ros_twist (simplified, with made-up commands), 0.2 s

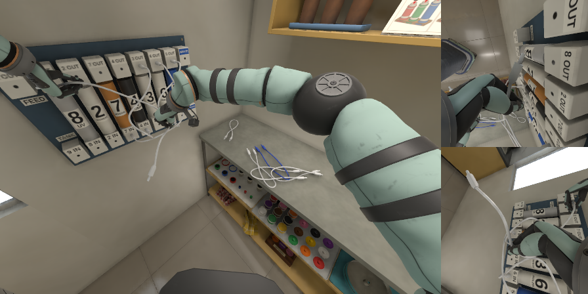R 516 216 1211, 47 7 -88, -17 99 -1, 0, tips 10 39 105, 14 45 106, 5 38 53. L 510 458 1356, 97 -10 -23, 22 -5 97, 0, tips 13 -35 104, 15 -41 105, 5 -35 104. Base. Head 4 40. Camera 92 10 1502, 74 5 -67, 7 -100 0

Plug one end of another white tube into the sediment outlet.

right_twist: {linear: {x: -0.101, y: -0.122, z: 0.104}, angular: {x: -0.28, y: 0.10, z: 0.47}}
right_gripper: {position: 0.000}
right_thumb: {thumb_x: 0.000, thumb_y: 0.000, thumb_z: 0.000}
right_index: {index_x: 0.000, index_y: 0.000, index_z: 0.000}
right_middle: {middle_x: 0.000, middle_y: 0.000, middle_z: 0.000}
left_twist: {linear: {x: -0.093, y: -0.098, z: 0.028}, angular: {x: 0.00, y: 0.00, z: 0.00}}
left_gripper: {position: 0.000}
left_thumb: {thumb_x: 0.000, thumb_y: 0.000, thumb_z: 0.000}
left_index: {index_x: 0.000, index_y: 0.000, index_z: 0.000}
left_middle: {middle_x: 0.000, middle_y: 0.000, middle_z: 0.000}
cmd_vel: {linear: {x: 0.000, y: 0.000}, angular: {z: 0.00}}
head: {pan: 0.00, tilt: 0.00}
